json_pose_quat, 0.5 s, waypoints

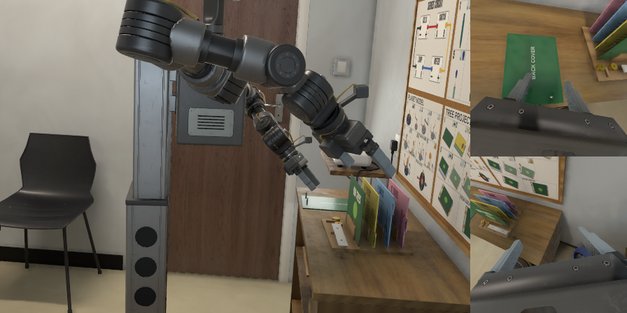R 343 -524 315, 71 25 -66, 38 -92 6, 110. L 435 218 75, 64 -30 -70, -41 -91 2, 64. Base. Camera -36 -1546 544, 11 97 -21, 99 -10 5
{"right": {"position": [0.343, -0.524, 0.315], "rotation": [0.051, -0.892, -0.191, -0.406], "gripper": 0.110}, "left": {"position": [0.435, 0.218, 0.075], "rotation": [0.089, 0.903, -0.191, 0.375], "gripper": 0.064}, "base": [0.000, 0.000, 0.000]}

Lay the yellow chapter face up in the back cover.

{"left": {"position": [0.487, 0.143, 0.103], "rotation": [0.224, 0.791, -0.443, 0.357], "gripper": 0.039}}
